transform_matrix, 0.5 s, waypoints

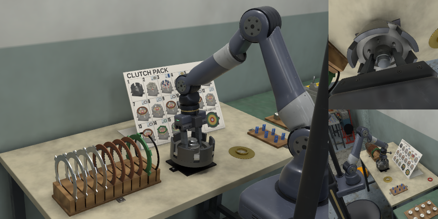R 443 128 71, -20 -1 -98, 6 -100 0, 51. Base. Camera -586 985 749, 76 -53 -38, -56 -83 5
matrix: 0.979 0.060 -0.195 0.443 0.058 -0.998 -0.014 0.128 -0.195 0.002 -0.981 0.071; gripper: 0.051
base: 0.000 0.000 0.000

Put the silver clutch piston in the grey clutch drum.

matrix: 0.979 0.060 -0.194 0.443 0.058 -0.998 -0.015 0.128 -0.195 0.004 -0.981 0.065; gripper: 0.041
